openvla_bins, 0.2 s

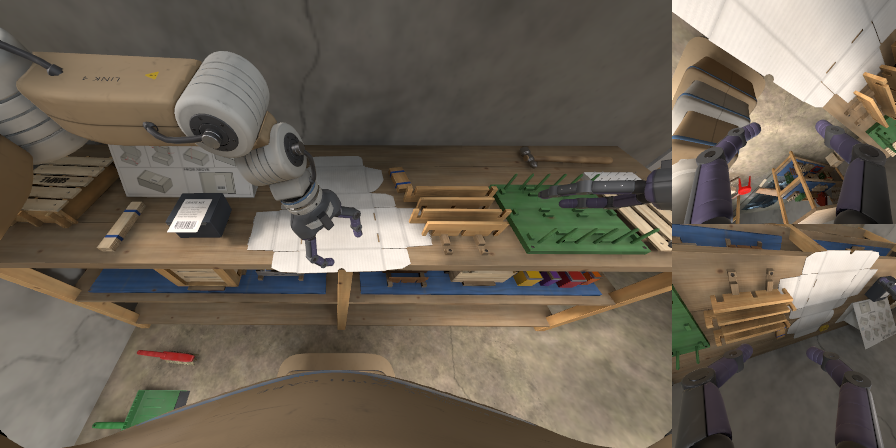R 392 -45 393, -47 0 88, -87 -16 -46, 63, tips 0 -45 146, 0 34 147. L 11 48 452, 39 56 73, 70 -69 16, 64, tips 0 45 146, 0 -35 147. Base. Head 0 52. Camera 533, 0 -61 -79

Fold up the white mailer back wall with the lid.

132 100 135 160 111 151 92 128 132 128 128 122 128 121 120 146 117 118 75 94 128 124 128 128 134 128 128 128 128 128 128
